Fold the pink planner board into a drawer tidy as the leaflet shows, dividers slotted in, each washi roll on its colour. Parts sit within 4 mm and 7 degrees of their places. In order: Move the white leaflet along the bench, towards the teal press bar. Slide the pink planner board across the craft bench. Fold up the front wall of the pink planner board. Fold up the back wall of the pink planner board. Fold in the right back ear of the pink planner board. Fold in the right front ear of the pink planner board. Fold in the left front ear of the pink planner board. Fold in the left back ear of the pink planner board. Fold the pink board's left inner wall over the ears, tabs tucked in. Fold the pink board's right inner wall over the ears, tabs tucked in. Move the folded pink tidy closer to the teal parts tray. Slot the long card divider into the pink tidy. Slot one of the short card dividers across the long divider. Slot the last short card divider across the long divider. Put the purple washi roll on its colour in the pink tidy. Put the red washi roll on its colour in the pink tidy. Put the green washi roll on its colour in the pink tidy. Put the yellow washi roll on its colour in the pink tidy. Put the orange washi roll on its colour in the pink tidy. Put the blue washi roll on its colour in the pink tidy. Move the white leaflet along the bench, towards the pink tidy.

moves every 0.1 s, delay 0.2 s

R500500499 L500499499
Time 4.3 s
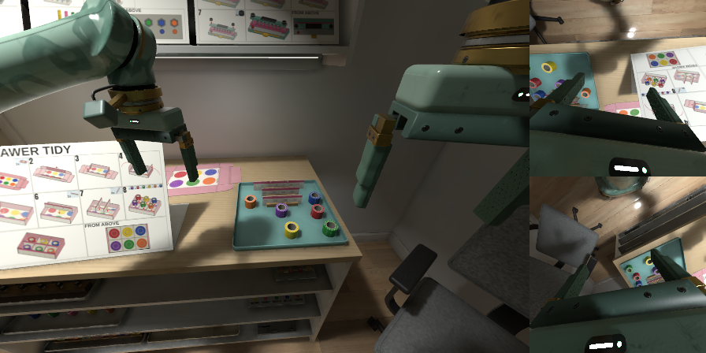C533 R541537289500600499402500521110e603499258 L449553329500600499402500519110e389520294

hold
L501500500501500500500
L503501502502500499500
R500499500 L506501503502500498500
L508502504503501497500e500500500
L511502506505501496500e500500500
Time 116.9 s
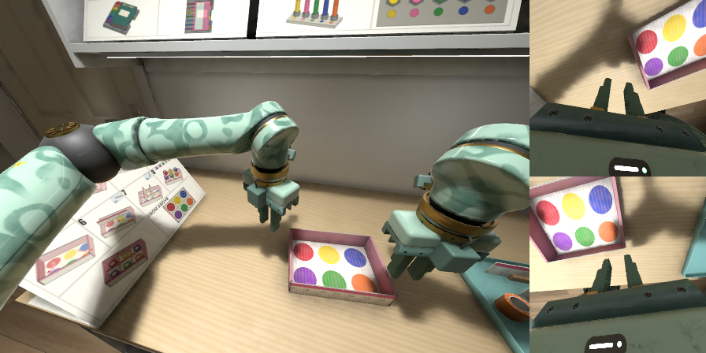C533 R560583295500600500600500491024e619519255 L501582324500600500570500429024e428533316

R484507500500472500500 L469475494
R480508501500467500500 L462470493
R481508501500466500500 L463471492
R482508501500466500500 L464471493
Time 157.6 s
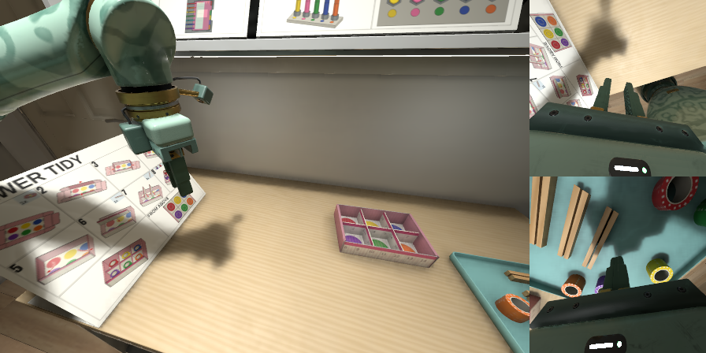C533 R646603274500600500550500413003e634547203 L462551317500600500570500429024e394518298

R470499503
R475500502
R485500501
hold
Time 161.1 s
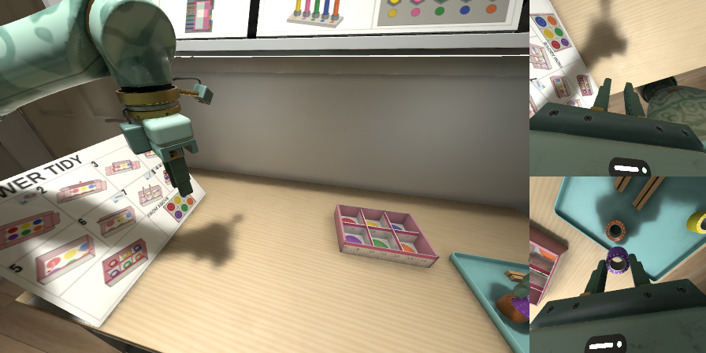C533 R614591288501600499560499420039e635543220 L462551317500600500570500429024e395518298

R459500533500504501500
R460500533500503500500
R460499533501503500500
R460499533501503500500
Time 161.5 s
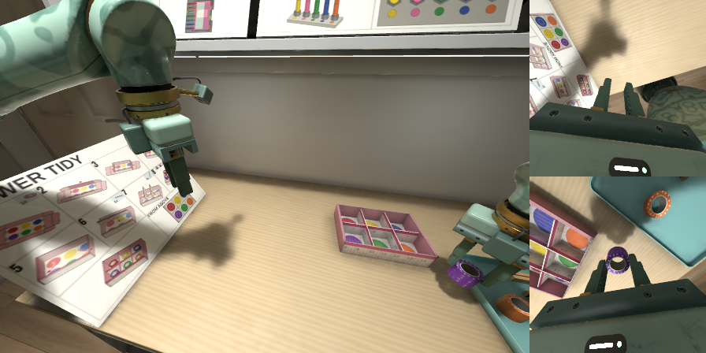C533 R596591302500600499556499417039e631539240 L462551317500600500570500429024e395518298

R460500533501503501500
R463501532501503501500
R466502529501503500500
R470501525
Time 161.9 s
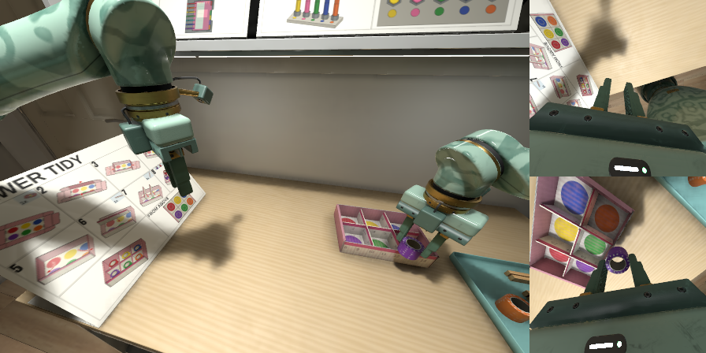C533 R579591317501600499552499415039e621539259 L462551317500600500570500429024e395518298

R473501522
R478501518
R483501514
R491500508
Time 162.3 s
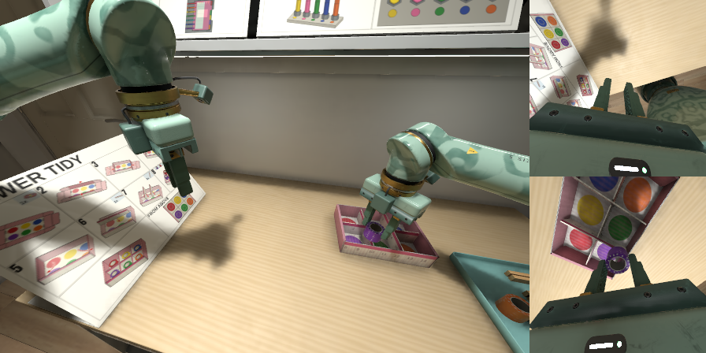C533 R566592328501600499550499413039e610539272 L462551317500600500570500429024e395518298

hold
hold
hold
hold
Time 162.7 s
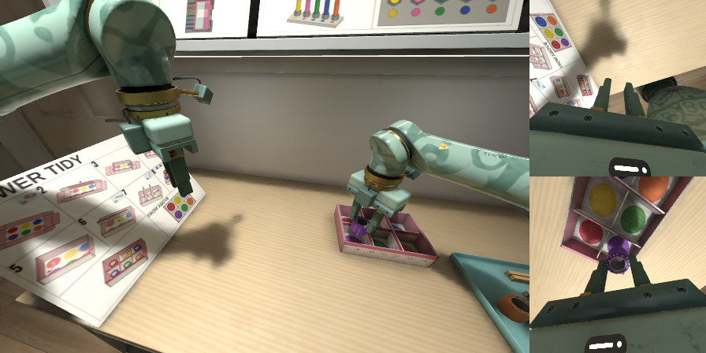C533 R561592332501600500550499413039e606539276 L462551317500600500570500429024e395518298

R499512499
R498525498500499500500
R499528498
R500523499
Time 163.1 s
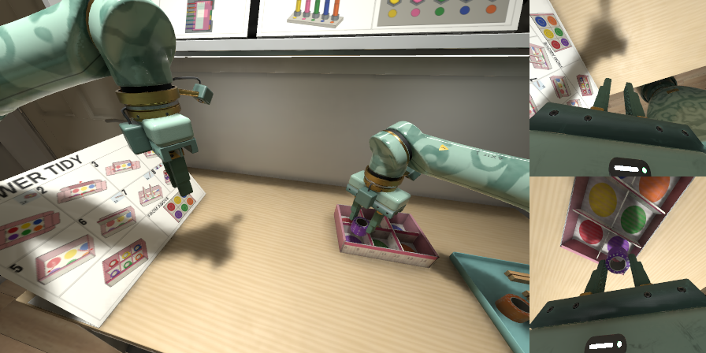C533 R561594332501600500550500413039e606541276 L462551317500600500570500429024e395518298

R500518499
R500514499500500500510
R500507500500500500505
hold
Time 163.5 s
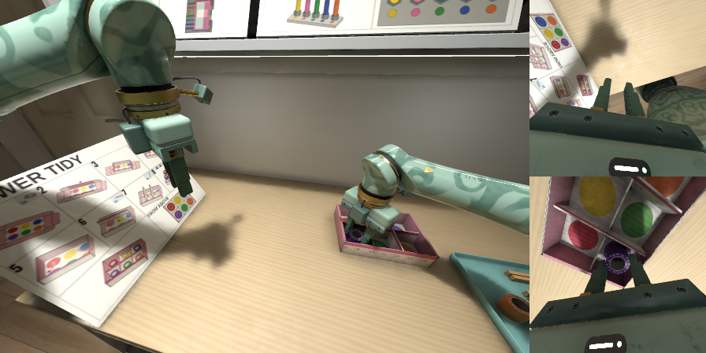C533 R561605332501600500551500414039e606547276 L462551317500600500570500429024e395518298

hold
R500500499
hold
hold
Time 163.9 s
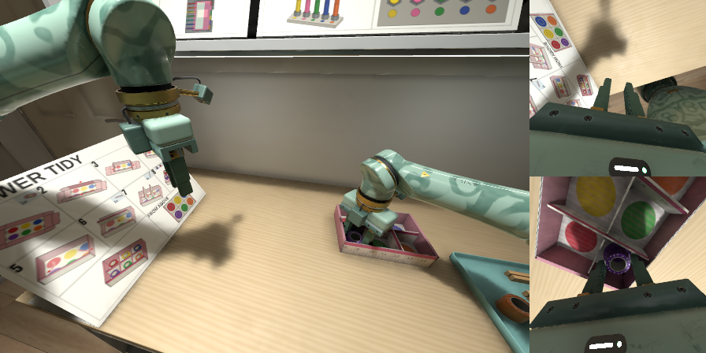C533 R561607332501600500551499414044e606548276 L462551317500600500570500429024e395518298

hold
R500486499
R501473499
R508463495
R517462489
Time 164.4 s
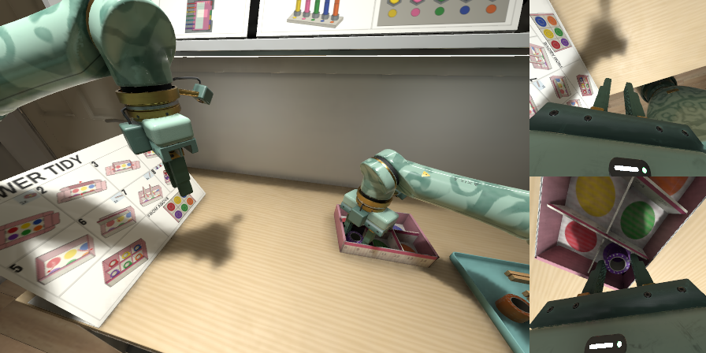C533 R561605332501600500551499414044e606547276 L462551317500600500570500429024e395518298

R530475481
R541492475500500500504
R546501472
R547502472
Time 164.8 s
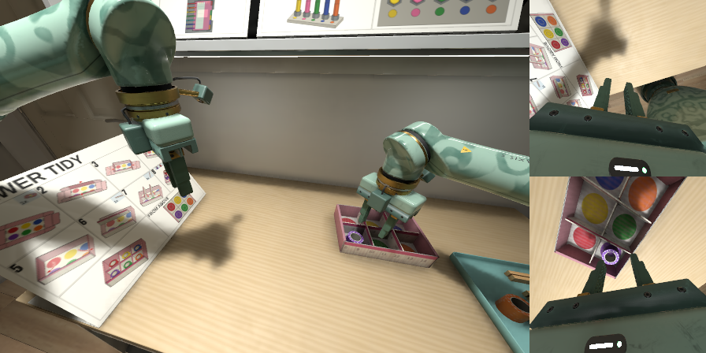C533 R568591327501600500551500414044e612539270 L462551317500600500570500429024e395518298

R546501472
R546501472499500500505
R547501472
R547501472
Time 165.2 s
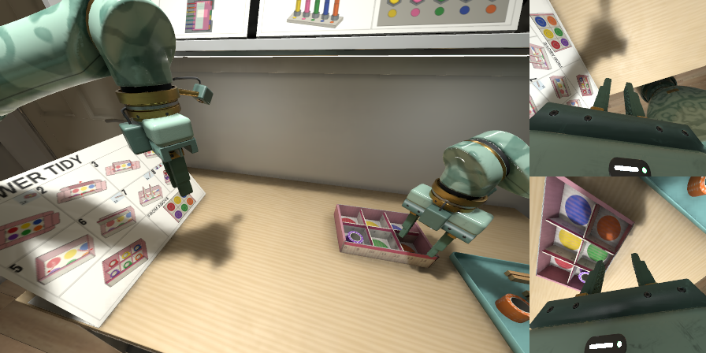C533 R588592316500600501551500414048e625540253 L462551317500600500570500429024e395518298

R546500472
R545499472500500499505
R546499472
R546500472
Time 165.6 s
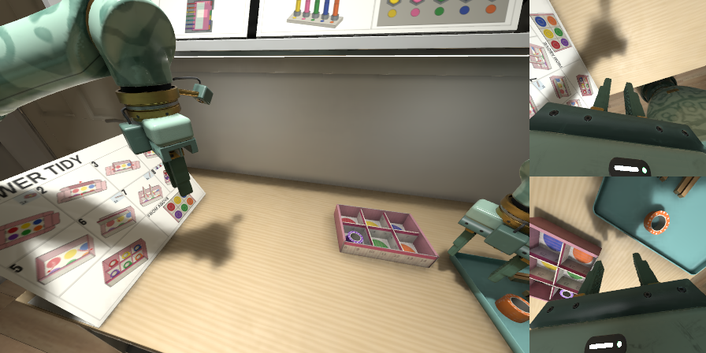C533 R608592304500600500551500414053e632541236 L462551317500600500570500429024e395518298

R546500472
R546500472
R546500472
R546501472
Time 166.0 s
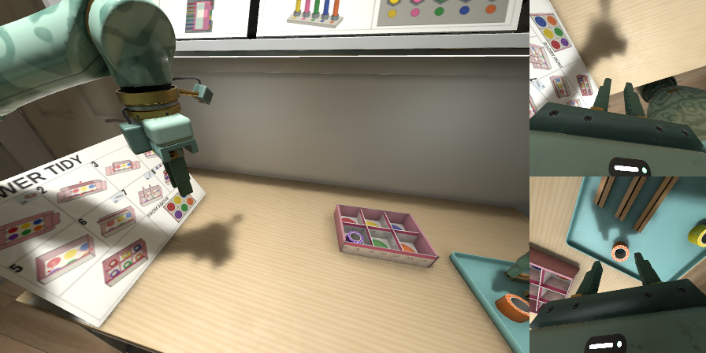C533 R625592293500600501551501414058e635543220 L462551317500600500570500429024e395518298

R545503472
R545505472
R543506474
R540506476
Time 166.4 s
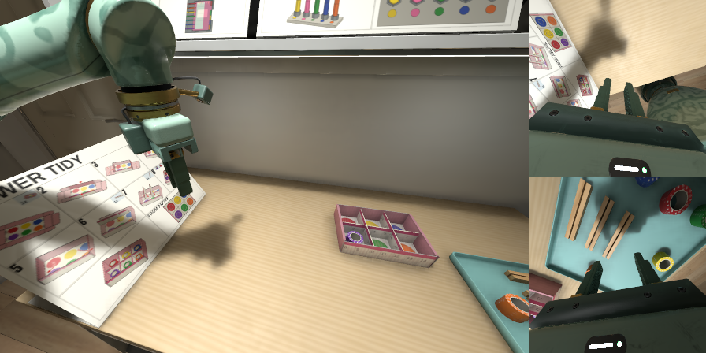C533 R648593280500600500551501414058e635545209 L462551317500600500570500429024e395518298

R535505479
R530504481
R525503485
R519502488
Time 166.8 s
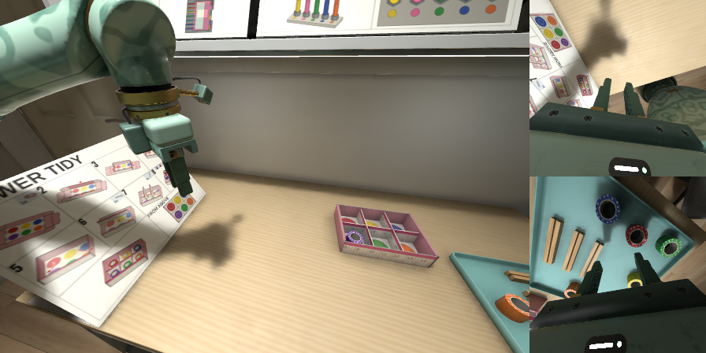C533 R665596269500600500551500414058e634546204 L462551317500600500570500429024e395518298

R511501493
hold
hold
hold
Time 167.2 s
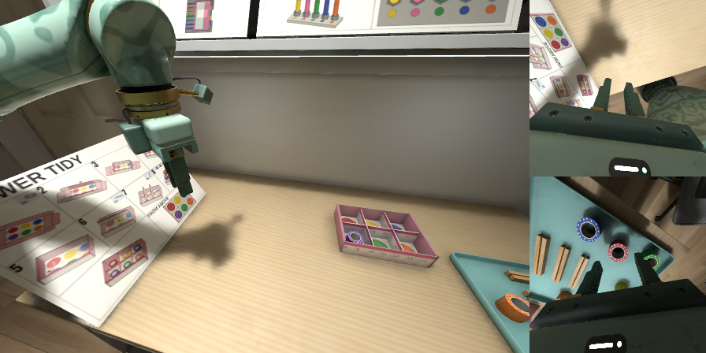C533 R674597264500600500551500414058e634546204 L462551317500600500570500429024e395518298

hold
hold
hold
R501511500
R501521501
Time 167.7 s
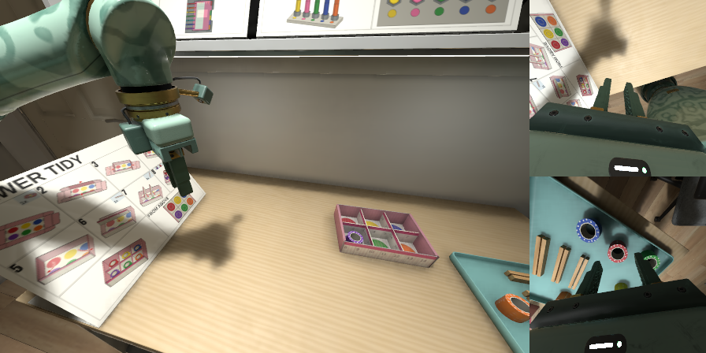C533 R674597264500600500551500414058e634546204 L462551317500600500570500429024e395518298

R501521501
R500516500
R500508499
R500502499
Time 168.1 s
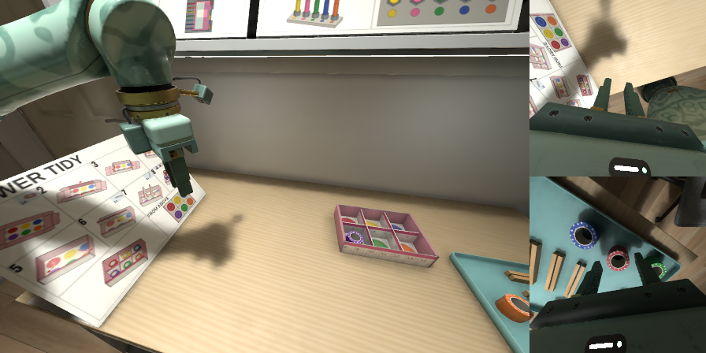C533 R674605264500600500551500414058e634546204 L462551317500600500570500429024e395518298

hold
R500499500500500500460
R500499500500500500460
R500499500500500500460
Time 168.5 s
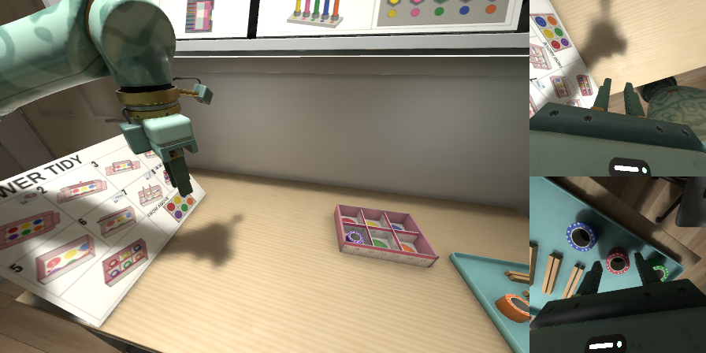C533 R675606264500600500551500414058e634547204 L462551317500600500570500429024e395518298

R499500499500500500490
R499500499500500500490
R500499500500500500490
hold
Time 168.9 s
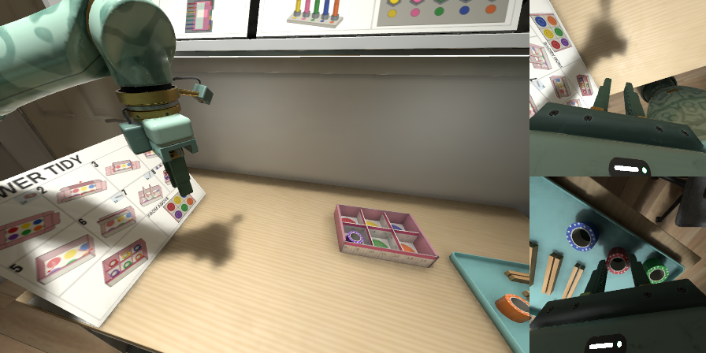C533 R674606264500600500551500414038e634547204 L462551317500600500570500429024e395518298

hold
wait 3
R499477500
R495457502
R481461512
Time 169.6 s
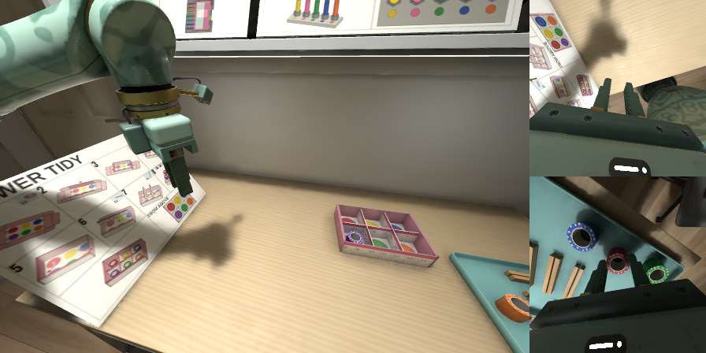C533 R675606264500600500551500414038e634547205 L462551317500600500570500429024e395518298

R468477524
R461490531
R458496532
R457499532
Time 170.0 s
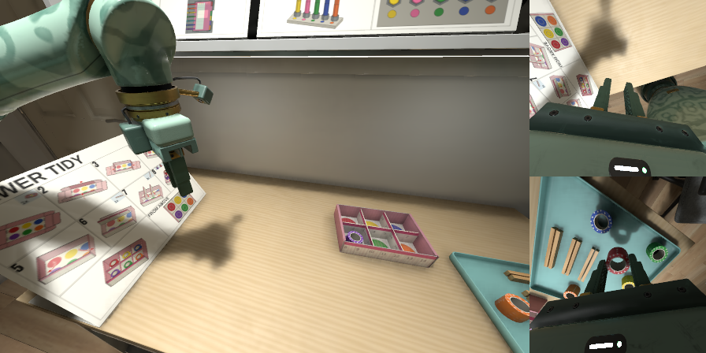C533 R667592270501600500551500414038e635545206 L462551317500600500570500429024e395518298

R457499532
R457500533
R457500533e500494527
R458499532e498494528
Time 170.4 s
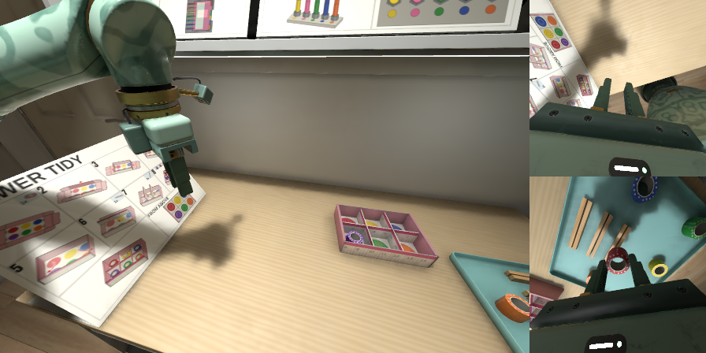C533 R651591282501600500551499414038e635545214 L462551317500600500570500429024e395518298

R457498532
R457500532
R457499533
R457499533
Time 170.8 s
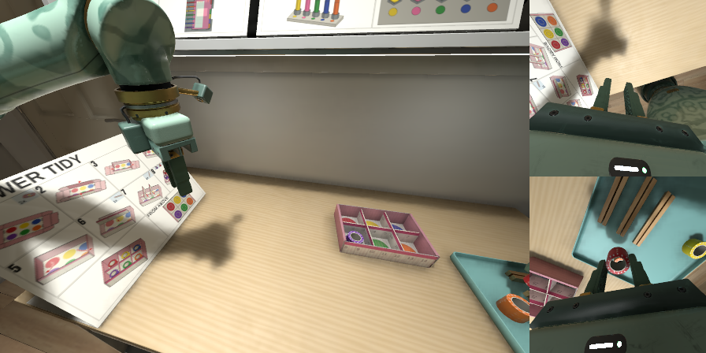C533 R631591298501600500551499414038e634542227 L462551316500600500570500429024e395518298

R458499532
R458500532
R458500532
R457499532
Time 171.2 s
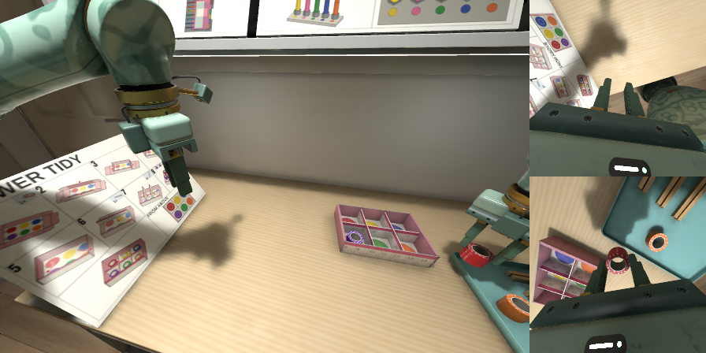C533 R612591312501600499551499414038e630542243 L462551316500600500570500429024e395518298

R457500532
R458501532
R458501531
R459501530
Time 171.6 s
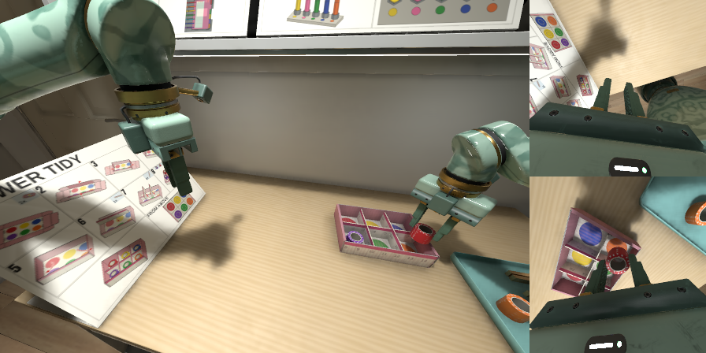C533 R596591325501600499551499414038e620542261 L462551316500600500570500429024e395518298

R462501528
R467501525
R472501521
R477500517
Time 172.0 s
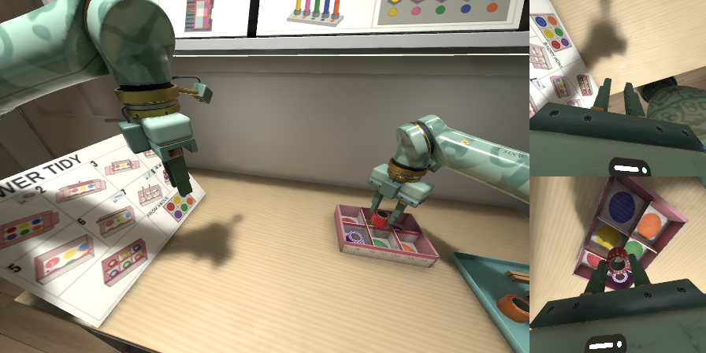C533 R578592339501600499551499414038e606542275 L462551316500600500570500429024e395518298

R483500514
R490500508
hold
hold
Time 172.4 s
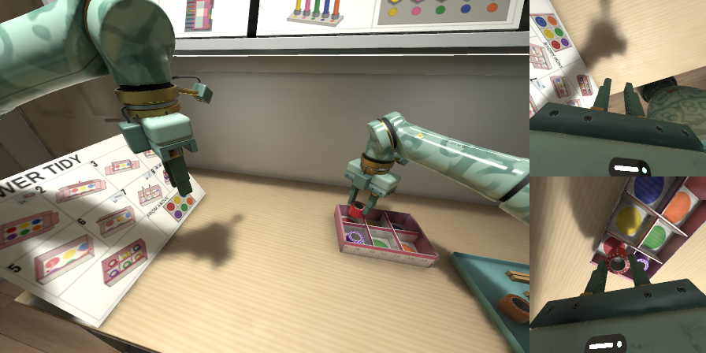C533 R566592347501600500551499414038e595542283 L462551316500600500570500429024e395518298

hold
hold
R501511500
R502523501499501500500
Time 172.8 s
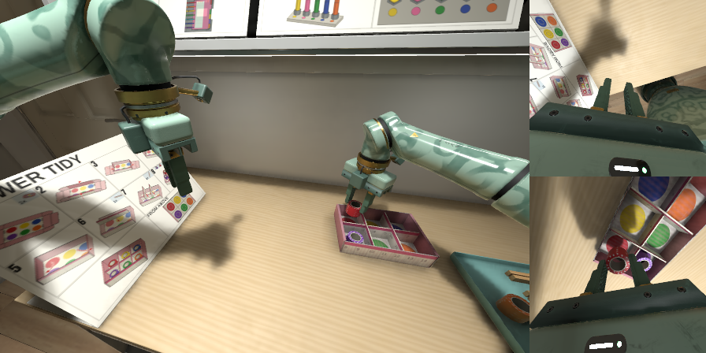C533 R564592349501600500551500414038e594542284 L462551316500600500570500429024e395518298

R502527501
R501523500
R500517499501500500500
R500512499501500500510
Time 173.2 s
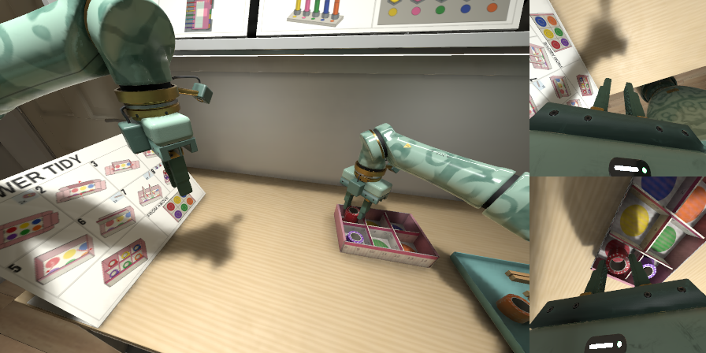C533 R565600349501600499550499413038e594546284 L462551316500600500570500429024e395518298

R500506500500500500506
R500502500500500500500
hold
hold
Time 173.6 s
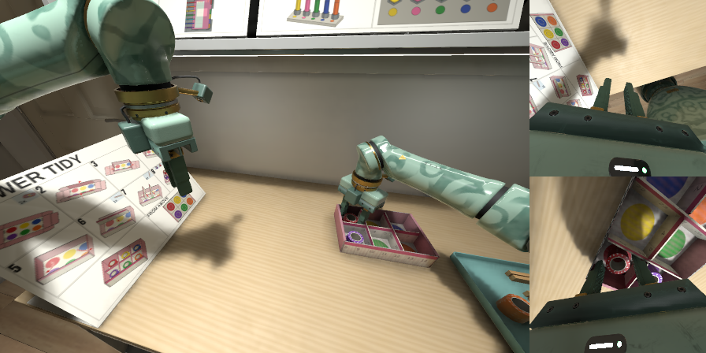C533 R565606349501600499550499413047e594550284 L462551316500600500570500429024e395518298

R500499499
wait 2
R500487499
R501473498
R507464493
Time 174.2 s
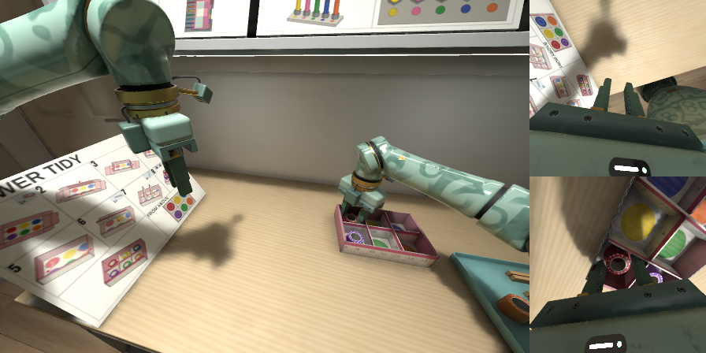C533 R565606349501600500550499413044e594550284 L462551316500600500570500429024e395518298

R514464486
R524476476
R533491467
R538500464
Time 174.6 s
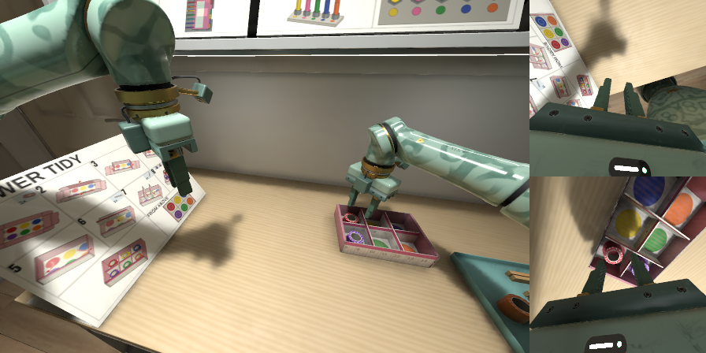C533 R567595347501600500550499413044e599542281 L462551316500600500570500429024e395518298

R539502464500500500504
R538502464
R538502463499500500505
R538501463
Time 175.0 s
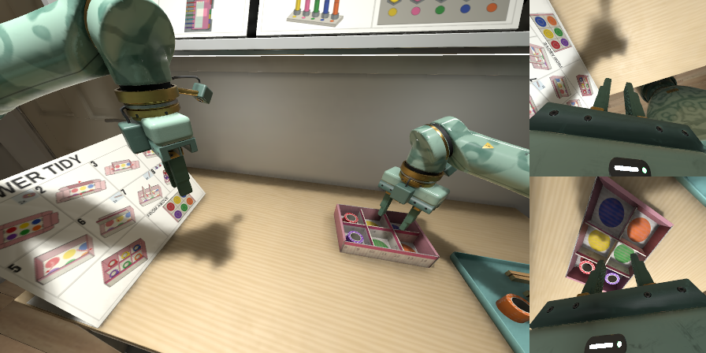C533 R583591332501600501550500413046e615542267 L461551316500600500570500429024e395518298

R538501463
R538501463
R539500463499500500504
R539500463
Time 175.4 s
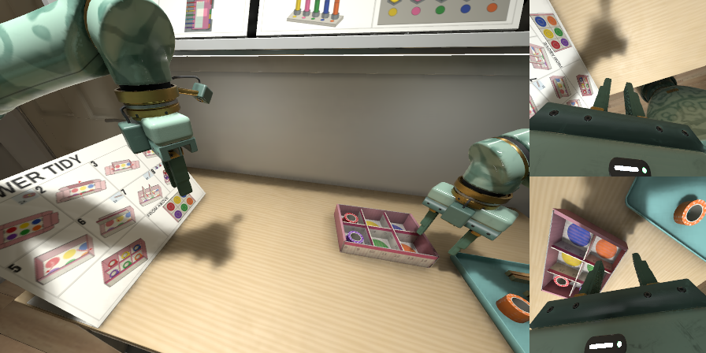C533 R600592316501600500550500413051e627542250 L462551316500600500570500429024e395518298

R538500463
R538500463500500500500
R538500463500500500503
R538500463
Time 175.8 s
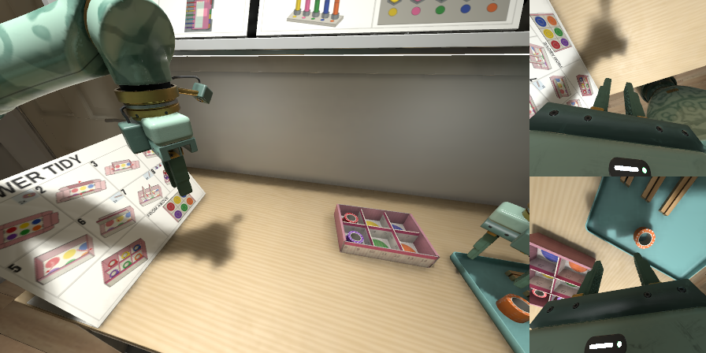C533 R616592301500600500550500414055e633543231 L462551316500600500570500429024e395518298

R538499464
R537499465
R537500464
R538502463
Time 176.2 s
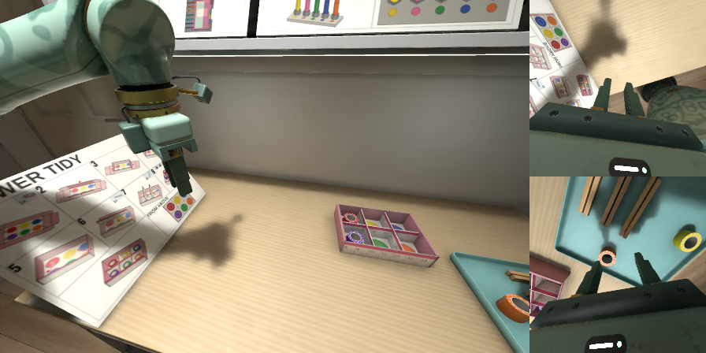C533 R633592285500600500550500414058e635545213 L462551316500600500570500429024e395518298

R538504464
R537505464
R537505464
R535505466
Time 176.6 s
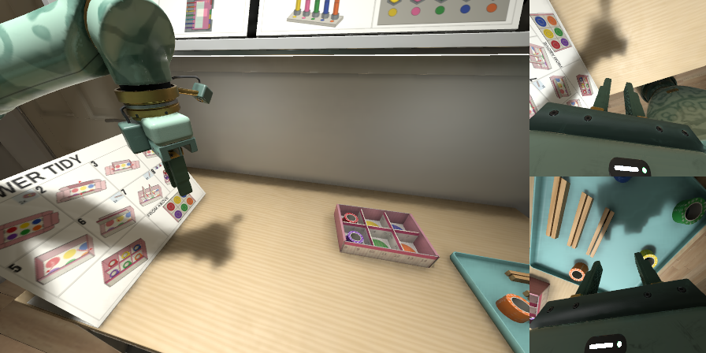C533 R647592271500600500550500414058e634546200 L462551316500600500570500429024e395518298

R532504469
R528504473
R524503477
R520503480
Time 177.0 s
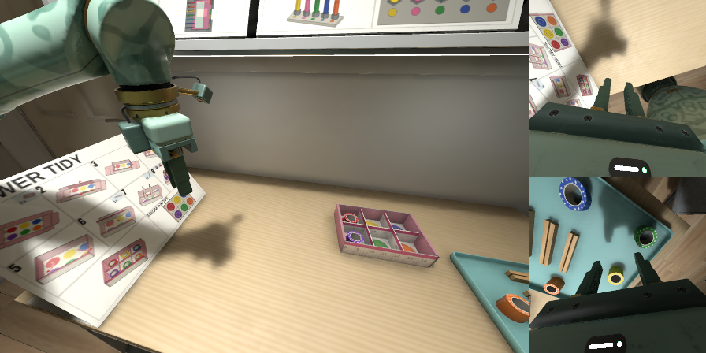C533 R663595256499600500550501414058e631546191 L462551316500600500570500429024e395518298

R516502484
R509501491
R503500497
hold
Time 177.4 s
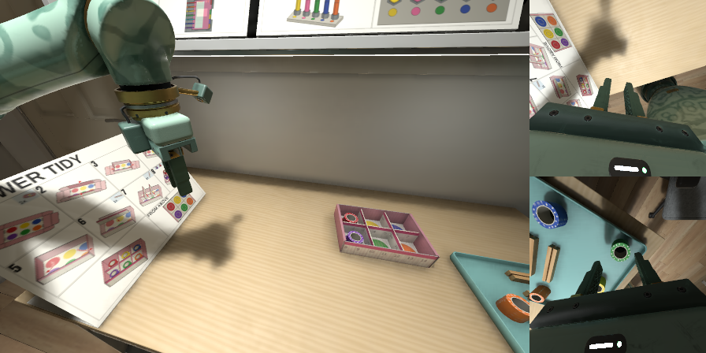C533 R674596246500600500550500414058e630545189 L461551316500600500570500429024e395518298

hold
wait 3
R499500500
Re500505499
hold
